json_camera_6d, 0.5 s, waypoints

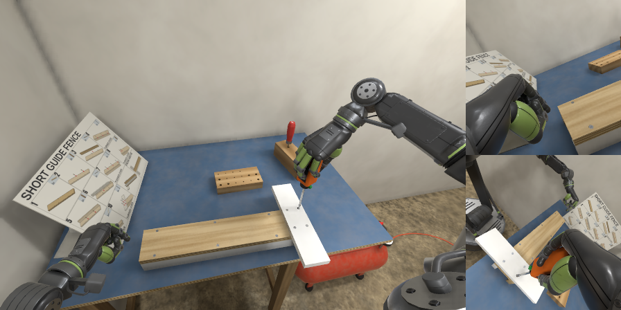R 222 50 581, -1 76 66, -90 28 -33, 20, tips 4 27 122, 20 48 118, 5 78 125, -11 81 121, -30 69 110. L -287 226 582, 28 34 90, 16 91 -39, 0, tips 21 -44 80, 17 -48 124, 6 -44 75, -10 -40 66, -22 -38 59. Base. Camera 1448, 0 -78 -63
{"right": {"position": [0.222, 0.050, 0.581], "rotation": [0.436, 0.593, -0.677, -0.900, 0.279, -0.335], "gripper": 0.020, "thumb": [0.004, 0.027, 0.122], "index": [0.020, 0.048, 0.118], "middle": [0.005, 0.078, 0.125], "ring": [-0.011, 0.081, 0.121], "little": [-0.030, 0.069, 0.110]}, "left": {"position": [-0.287, 0.226, 0.582], "rotation": [0.948, -0.250, -0.197, 0.156, 0.905, -0.395], "gripper": 0.000, "thumb": [0.021, -0.044, 0.080], "index": [0.017, -0.048, 0.124], "middle": [0.006, -0.044, 0.075], "ring": [-0.010, -0.040, 0.066], "little": [-0.022, -0.038, 0.059]}, "base": [0.000, 0.000, 0.000]}

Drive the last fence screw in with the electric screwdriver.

{"right": {"position": [0.222, 0.058, 0.588], "rotation": [0.436, 0.595, -0.676, -0.900, 0.279, -0.335], "gripper": 0.005, "thumb": [0.011, 0.067, 0.103], "index": [0.020, 0.047, 0.118], "middle": [0.005, 0.055, 0.119], "ring": [-0.011, 0.073, 0.121], "little": [-0.026, 0.068, 0.109]}, "left": {"position": [-0.287, 0.226, 0.582], "rotation": [0.948, -0.250, -0.197, 0.156, 0.905, -0.396], "gripper": 0.000, "thumb": [0.022, -0.044, 0.080], "index": [0.017, -0.047, 0.125], "middle": [0.006, -0.043, 0.075], "ring": [-0.010, -0.040, 0.067], "little": [-0.022, -0.038, 0.060]}, "base": [0.000, 0.000, 0.000]}
